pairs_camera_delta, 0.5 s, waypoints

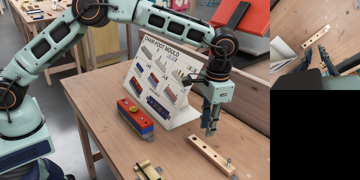R 234 118 704, 3 85 53, 15 52 -84, 29. Base. Camera 1506, -4 -85 -53

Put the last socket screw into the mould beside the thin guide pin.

position x=+62 y=+59 z=-30 rotation rx=-0.6 ry=-16.3 rz=-10.5 | base forward=+0 left=+0 turn_left=+0.0
